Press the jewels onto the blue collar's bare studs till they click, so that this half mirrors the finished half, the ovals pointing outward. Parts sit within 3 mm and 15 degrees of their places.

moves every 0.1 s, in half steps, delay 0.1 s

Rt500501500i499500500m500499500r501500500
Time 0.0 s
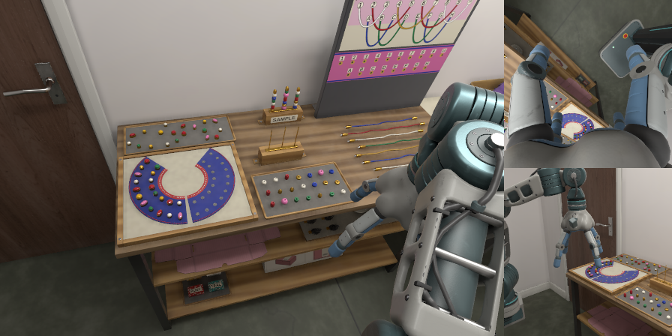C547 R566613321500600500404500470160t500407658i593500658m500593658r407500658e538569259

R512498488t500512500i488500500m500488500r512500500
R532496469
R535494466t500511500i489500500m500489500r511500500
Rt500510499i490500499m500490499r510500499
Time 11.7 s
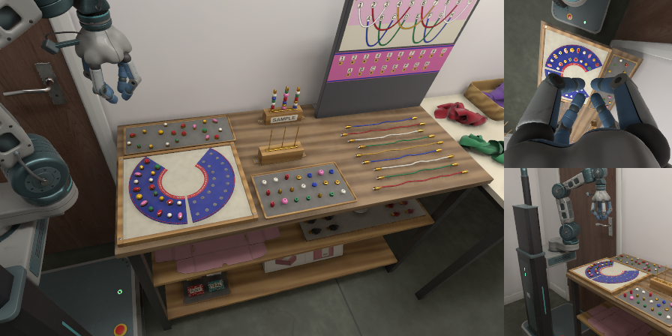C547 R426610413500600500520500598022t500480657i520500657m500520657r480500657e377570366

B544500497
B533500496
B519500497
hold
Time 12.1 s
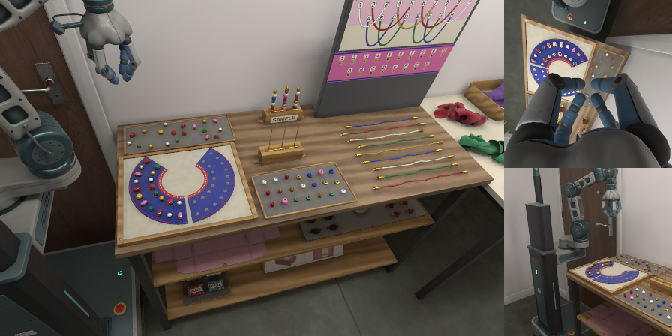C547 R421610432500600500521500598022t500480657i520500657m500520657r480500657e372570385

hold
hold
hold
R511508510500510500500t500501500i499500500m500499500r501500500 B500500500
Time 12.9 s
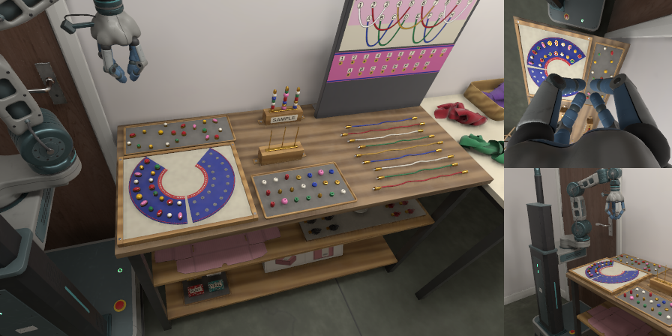C547 R426613436500600500533500594018t500481657i518500657m500518657r482500657e375569391

R573554551500526500500
R574556553501526497500m500502501
R573558551501526497500t500499500
R572560552501526497500
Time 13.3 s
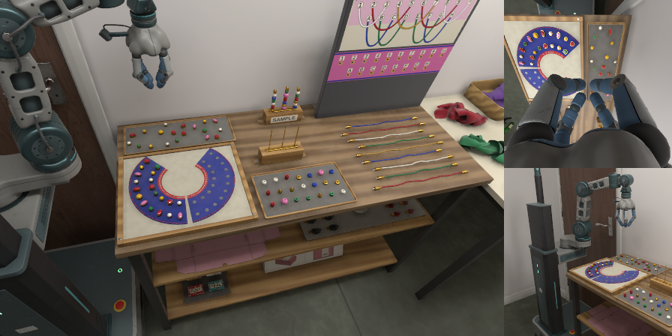C547 R441624447499600499551501586018t500481658i518500658m500519657r481500658e386570403

R572564552501526497500
R571566550502526499500
R567568548502524499500
R566570546501524497500
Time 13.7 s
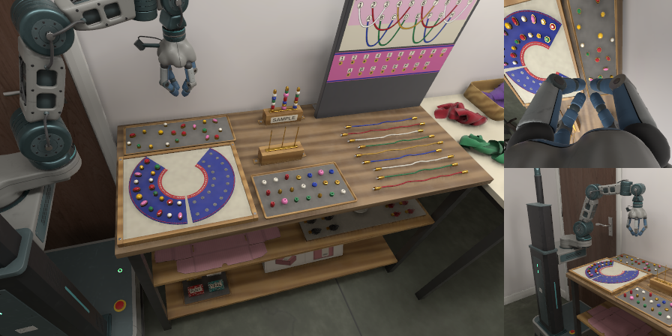C547 R456638458499600499566501575019t500481658i519500658m500519657r481500658e399575415

R564574545501526497500
R561578544501526497500
R557582539501526497500
R549588537501526497500
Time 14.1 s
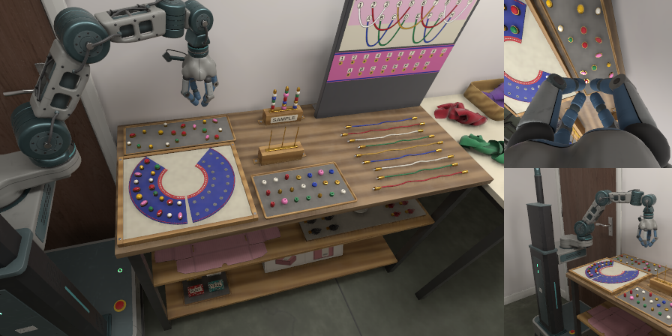C547 R470653467499600499579501561019t500481658i519500658m500519657r481500658e411585426

R541590531502526499500
R531586523502526499500
R520576515501526497500
R511556508501526497500
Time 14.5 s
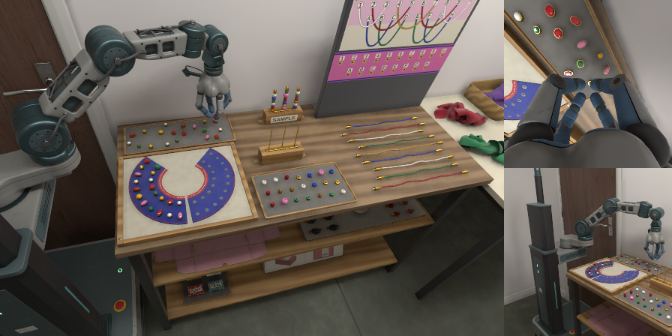C547 R479672473499600499589501545019t500481658i519500658m500519657r481500658e420597433

R504538503501524497500
R503518501502514499500
hold
R500500500
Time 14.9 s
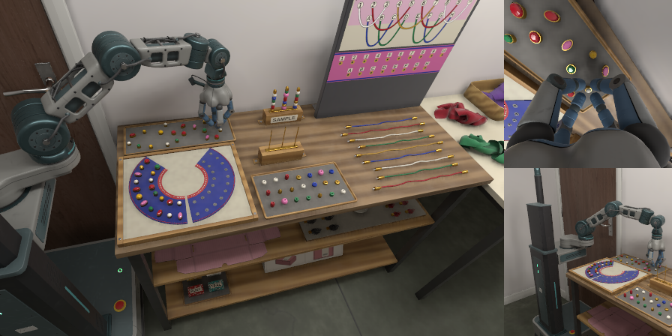C547 R480681475500600500595500530019t500481658i519500658m500519657r481500658e422601435

hold
hold
hold
R504502498
R507504497
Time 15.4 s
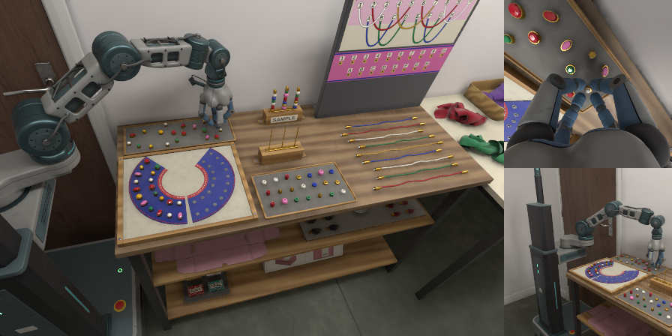C547 R480681475500600500595500530019t500481658i519500658m500519657r481500658e422600435

R509506496
R509506496
R509504496
R509504496
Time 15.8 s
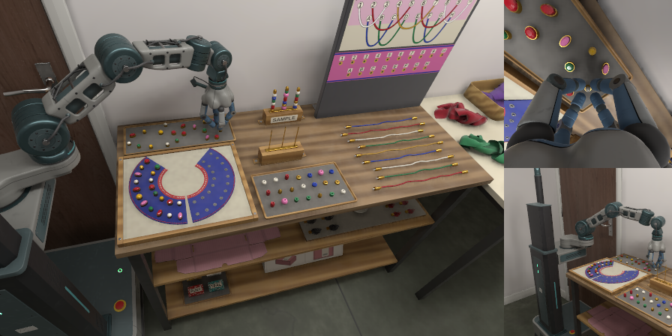C547 R482682474500600500595500530019t500481658i519500658m500519657r481500658e423602435

R508506494
R505508497
R502508499
R500508500
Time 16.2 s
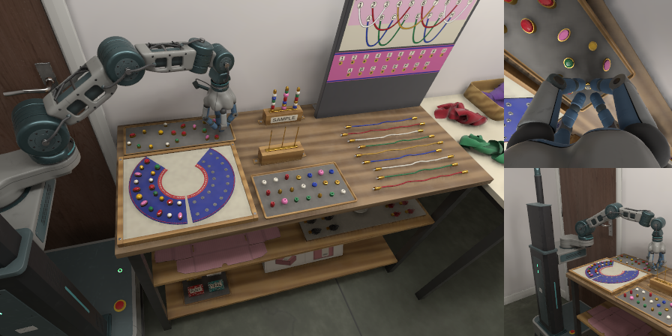C547 R483684473500600500595500530019t500481658i519500658m500519657r481500658e424604434

R500506500
R500504500
R500504500
R500504500
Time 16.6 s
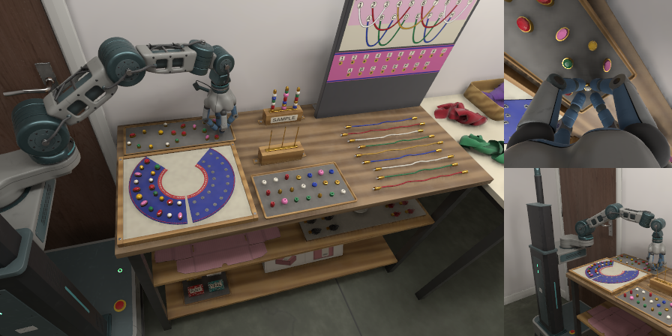C547 R484685473500600500595500530019t500481658i519500658m500519657r481500658e424604435

R500506500
hold
R498504501
R498504501
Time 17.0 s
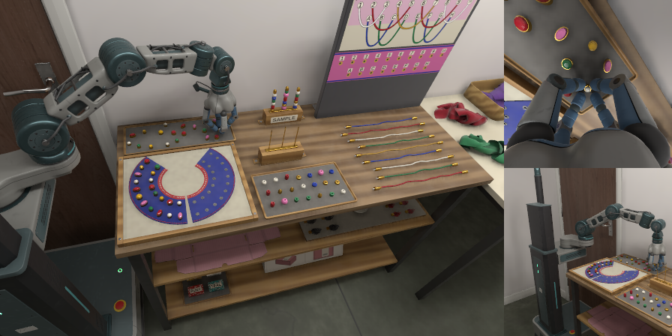C547 R484686473500600500595500530019t500481658i519500658m500519657r481500658e425604435

R500506500
R500506500
R500504500
R500500500
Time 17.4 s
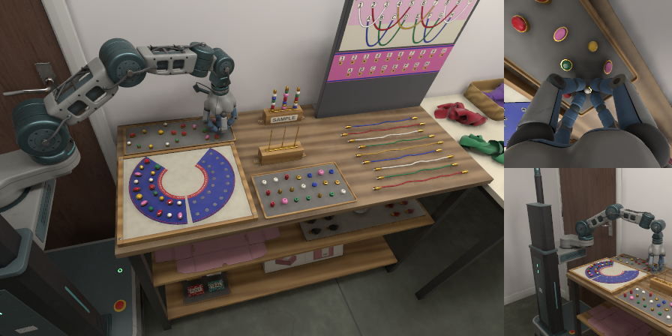C547 R483687473500600500595500530019t500481658i519500658m500519657r481500658e425605435

hold
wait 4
R500502500500502500500t500505500i494500500m500495500r506500500
R500504500
Rt500505500m500495500
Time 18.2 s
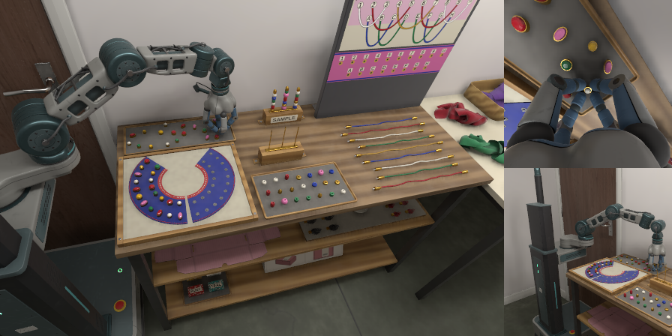C547 R484687473500600500596500529015t500483658i517500658m500517658r483500658e425605435

Rt500506500i494500500m500495500r506500500
R500496500t500501500i499500500m500495500r501500500
R499484498t500502498i496500498m500498498r503500498
R498468496500506500500m500498498
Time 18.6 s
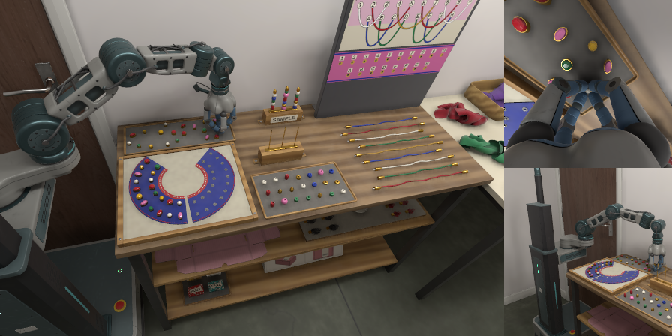C547 R484686473500600500596500529010t500485659i514500659m500514659r485500659e425605435

R497458490500514500500r504500498
R495460471500524500500t500502499i497500498
R490470447500530500500
R487482422500534500500
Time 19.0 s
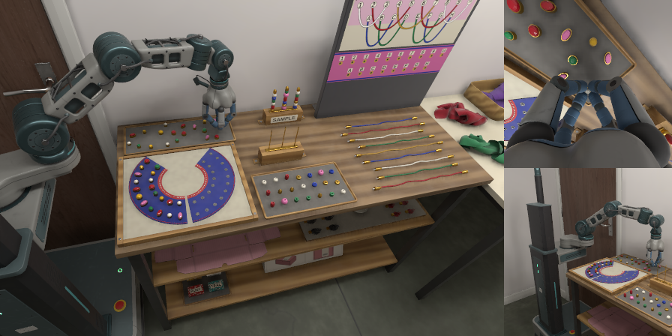C547 R483679469500600500599500517010t500486657i514500658m500514658r485500658e423600433

R486494405500534500500
R486500396498534501500
R483500395498534501500
R481498396500534500500
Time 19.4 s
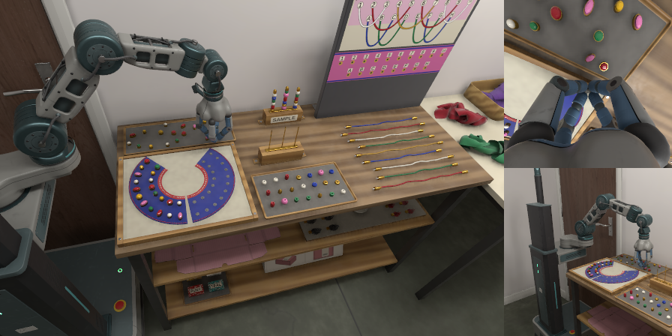C547 R480677448500600500600500492010t500486657i514500658m500514658r485500658e418589422

R483498395500534500500
R485500394498534501500
R484500397498534501500
R482500398500534500500
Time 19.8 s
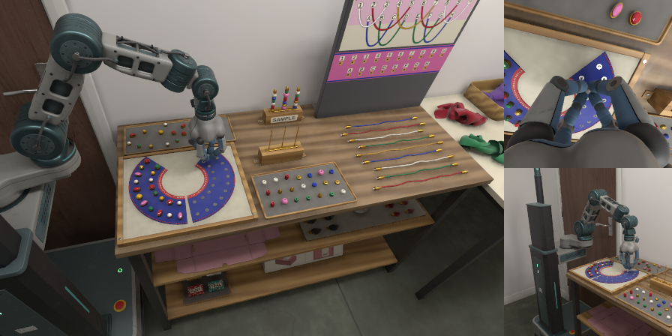C547 R476677426501600500594499467010t500486657i514500658m500514658r485500658e414581411

R484498397500534500500e485482445
R484500397499534503500
R485500399499534503500
R486502409500534500500
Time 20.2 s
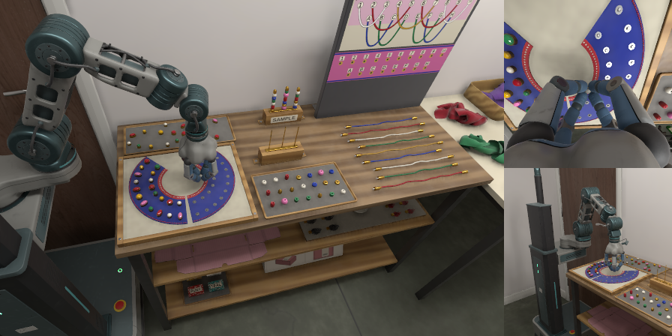C547 R473677404500600500583500444010t500486657i514500658m500514658r485500658e410577400

R488506424500534500500
R491508444500534500500
R494512465498532501500
R496516482498520501500
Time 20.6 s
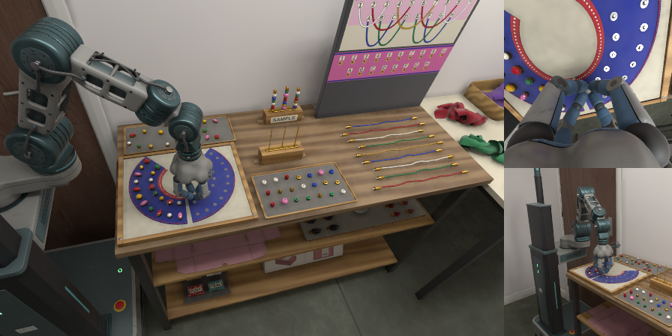C547 R471679390500600500566500425010t500486657i514500658m500514658r485500658e409576393

R499520494
R500514500
hold
hold
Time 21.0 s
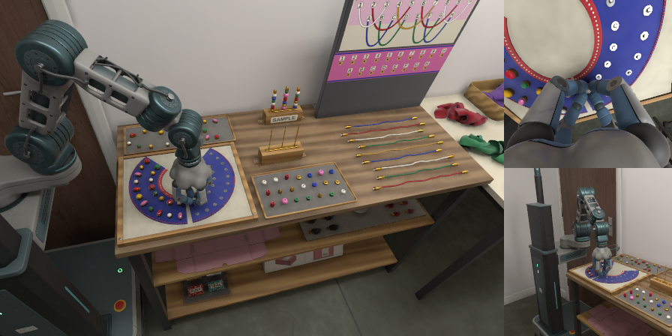C547 R470682388500600500562500421010t500486657i514500658m500514658r485500658e410577392

R500500500
Ri495500498m500496498r506500497
R501502502t500505497i490500495m500491495r511500494
R504504503502500499500t500509496i485500492m500486492r516500491
R503506501t500510496i484500492m500485492r517500491
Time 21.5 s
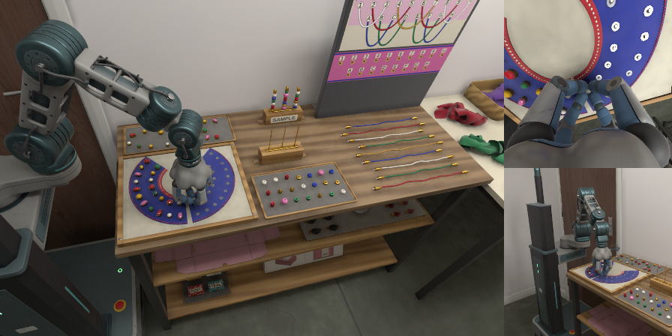C547 R470682388500600500562500422008t500486657i513500658m500513657r486500658e410577393

R500508500t500508497i486500493m500488494r514500493
R500510500t500502499i495500497m500497498r509500495
R500514500m500497499
R500518500
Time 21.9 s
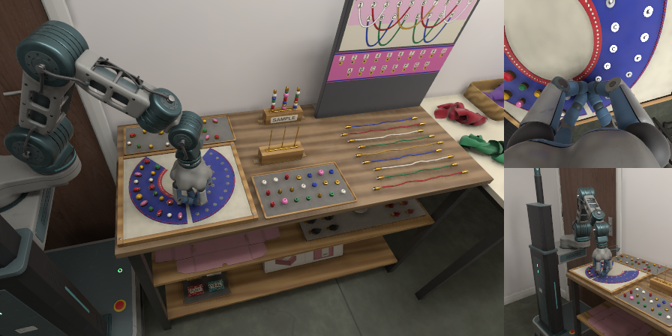C547 R471683388500600500562500422004t500488657i511500657m500511656r487500657e411577392

R500524500
Rt500504498i494500497m500495498r508500496
hold
hold
R501506502t500502499i497500499m500498499r504500498
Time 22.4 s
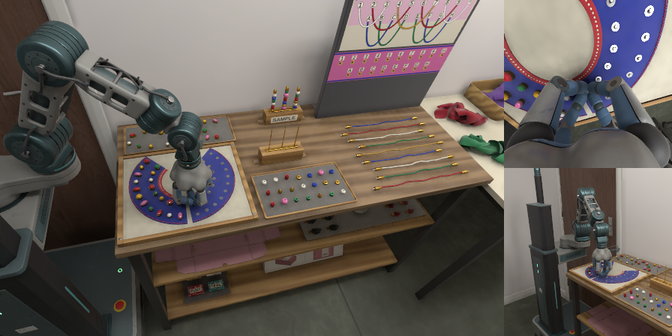C547 R471684388501600500562500422005t500487656i511500656m500511655r486500657e411577392

R501490502t500500501i501500500m500501500r501500500
R500474504500498500500t500498500i502500500m500502500r498500500
R498464510499496498500t500496500i504500500m500503500r496500500
R489472528500492500500t500496500i504500500m500504500r495500500
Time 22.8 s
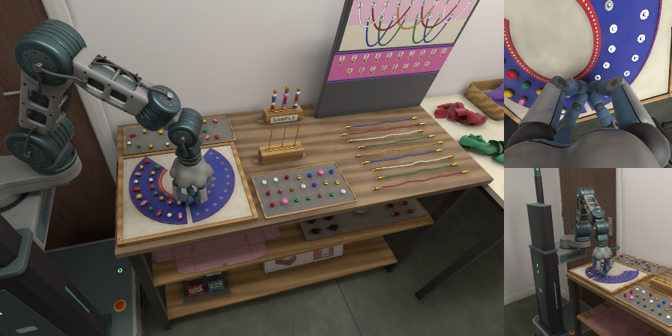C547 R471680389501600500563500422007t500486656i513500656m500513656r486500657e410577393

R482488551500490500500t500496501i505500501m500505501
R474496575498488501500
R468498591498488501500t500498501i503500501m500503501
R464500597500488500500m500502501
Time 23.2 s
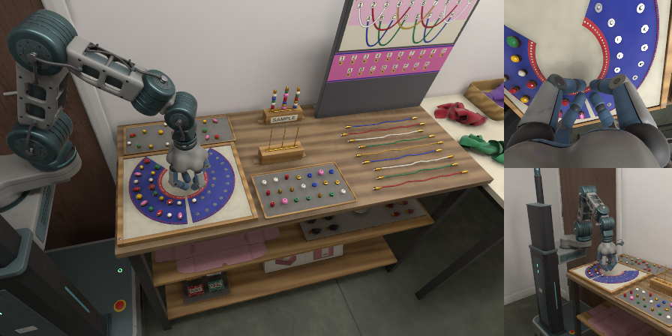C547 R466677401501600500568499427016t500482657i517500657m500517656r482500657e405575398

R465500599500488500500
R463500600501488502500
R463500600501488502500e482496537
R464500597500488500500
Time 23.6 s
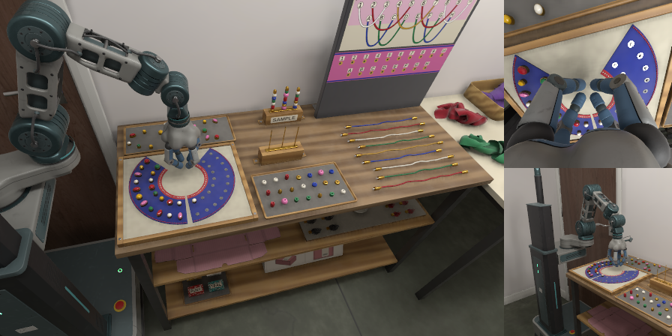C547 R459677422500600500575500433018t500481657i518500657m500518657r481500657e399574408

R466502596500490500500
R465506599502488499500
R464510597502488499500
R468514586500488500500
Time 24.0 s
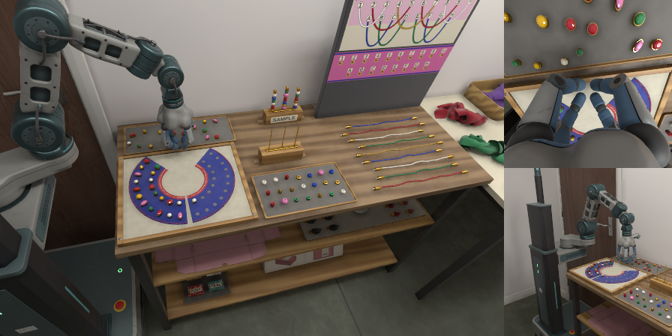C547 R451678443501600500580499440018t500481658i518500657m500518657r481500657e396574417

R475516574500488500500
R483518552503488501500
R487518533503490501500
R494512516500494500500
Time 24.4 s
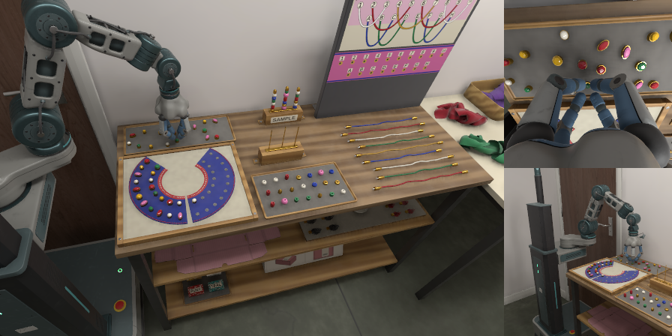C547 R446682457500600500585500447018t500481658i518500657m500519657r481500657e395576425

hold
hold
hold
hold
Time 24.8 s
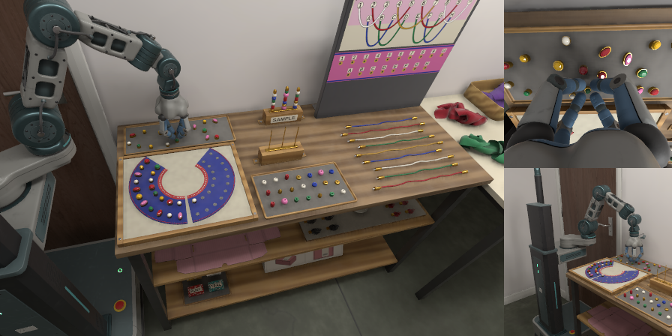C547 R446683458500600500586500449018t500481658i518500657m500519657r481500657e395576427

R503510488
R505520478500498500500
R505524482
R501522493
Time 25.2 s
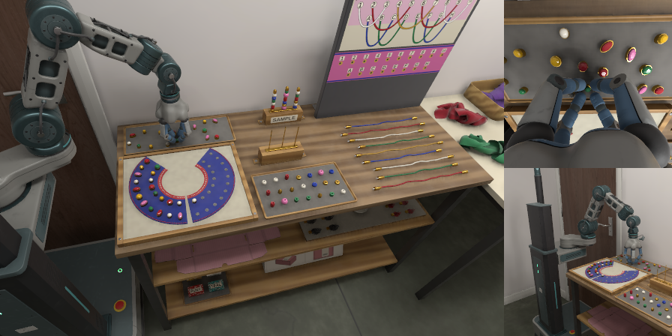C547 R446685455500600500586500449018t500481658i518500657m500519657r481500657e396576426

R500514500
hold
hold
Rt500504500i496500500m500496500r504500500
hold
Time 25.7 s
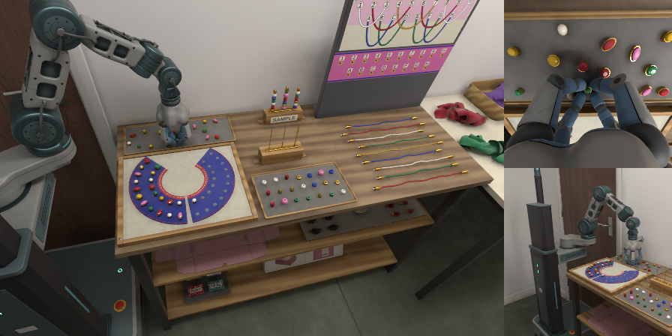C547 R446687455500600500586500449018t500482657i518500657m500518657r482500657e398577426

Rt500505500m500496500r504500500
Rt500505500i496500500m500496500r504500500
Rt500499500i496500500m500495500r504500500
Rt500501499i499500499m500499499r501500499
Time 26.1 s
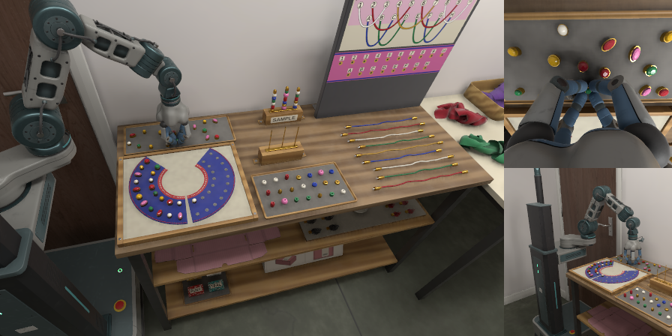C547 R446687455500600500586500449011t500486658i515500657m500515657r485500657e398577426

Ri499500499m500498499r501500499
Rm500499499
R500500500
R500492500
R501480497
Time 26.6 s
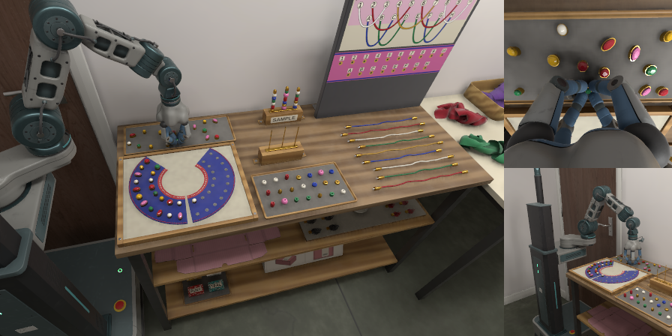C547 R446687455500600500586500449010t500485657i515500657m500515657r486500657e398577426

R503464496
R511458486
R522460467
R539472446
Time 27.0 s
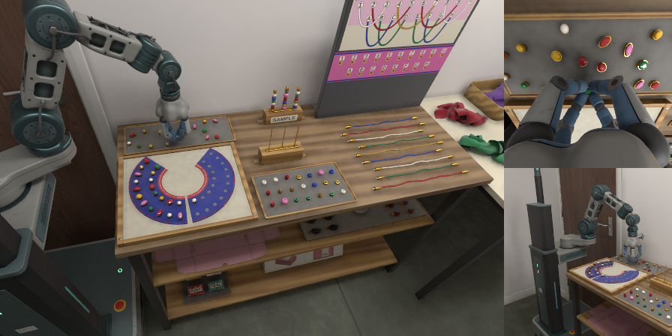C547 R447681454501600500586500449010t500486657i515500657m500515658r485500657e395575424

R550488429
R559500419
R560500416
R560500416
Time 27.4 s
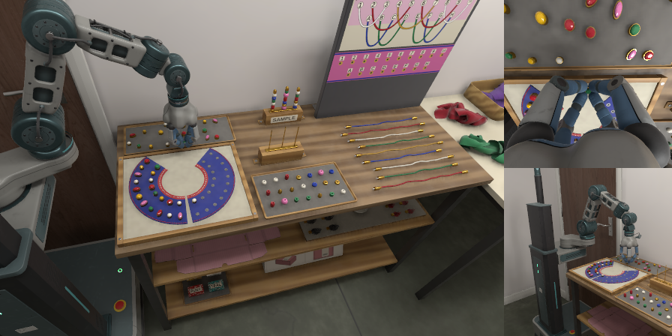C547 R457677440500600500586500449010t500486657i515500657m500515658r485500657e400575417

R560500416e544510452
R560500416e544512452
R559500414
R554502423
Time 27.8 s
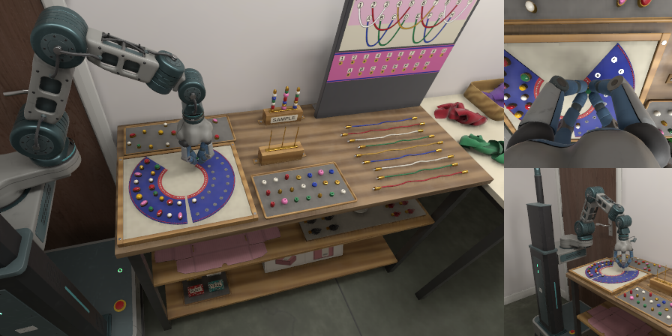C547 R470677422500600500586500449010t500486657i515500657m500515658r485500657e409577407

R550504432
R539508446
R527510463
R515514480
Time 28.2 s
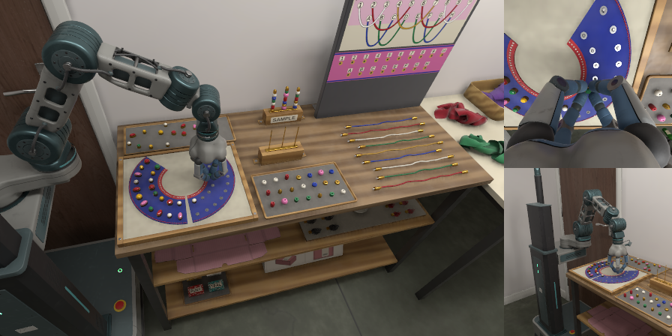C547 R481678407500600500586500449010t500486657i515500657m500515658r485500657e416581400

R505520493
R502518499
Rr501499499
Rr501499499
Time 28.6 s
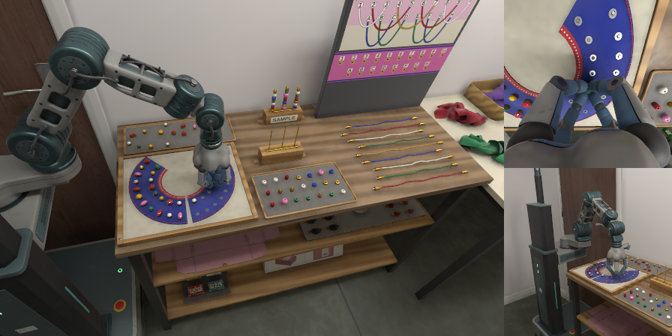C547 R483682405500600500586500449010t500486657i515500657m500515658r485500657e419583399

Rr501499499
Ri498499499r501499500
R500504500t500504499i494499497m500494497r505499498
R498508501t500507497i489499494m500489494r511499495
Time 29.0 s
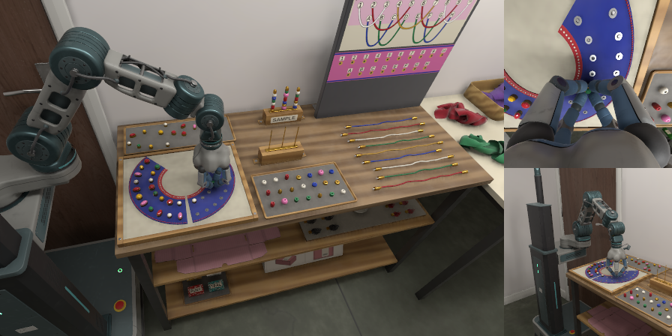C547 R483682405500600500586500449010t500486657i515500657m500515658r485500657e419583399

R498512501t500509495i486499492m500485491r515499492
R500512500t500509495i486499493r514499493
R500512500t500505497i492499496m500492496r508499496
R500518500t500503499i495499498m500495498r505499498
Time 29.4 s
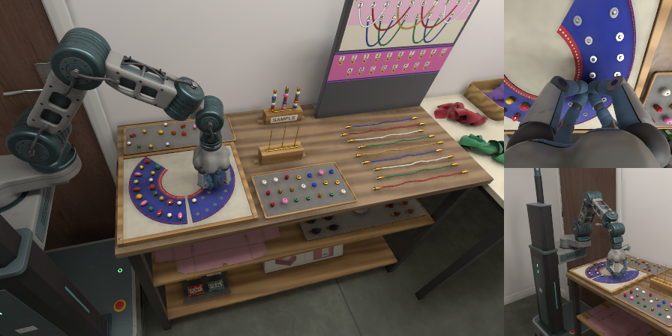C547 R483683405501600500586500449007t500487656i513500656m500513656r487500656e420583399

R500520500i495499498r505499498
R500518500i495499498r506499498
R500518500
Rt500506497i493500496m500493496r508500496
Ri491500496m500491496r509500495
R500510500t500503499i496500498m500496498r505500498
R500496500t500500501i500500501m500500501r500500501
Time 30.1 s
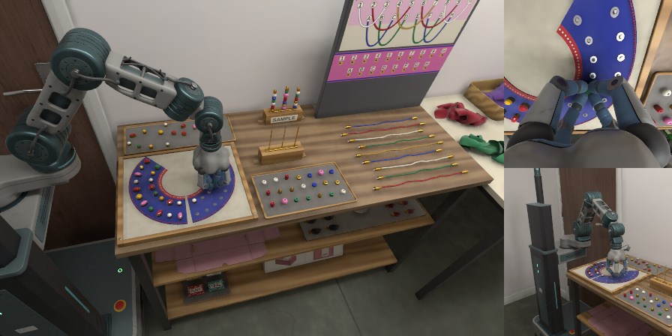C547 R483684405501600500586499449007t500487656i513500656m500513656r487500656e420583399

R498482501501496502500t500497500i502500500m500502500r497500500
R497468504500490500500t500496500i504500500m500504500r496500500
R489466514500480500500t500494500i505500500m500505500r494500500
R476478534500470500500i505500500m500505500
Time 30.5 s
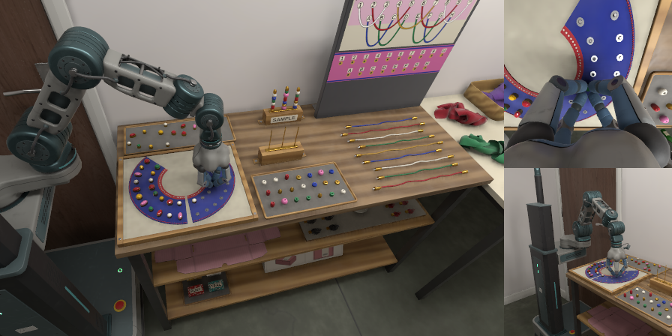C547 R482680405500600500588500452011t500484657i515500656m500515656r485500657e418582399

R461490557500466500500i504500501m500504501
R448496576500464500500t500498500r498500500
R439498585498462501500t500499500
R438500587498462501500
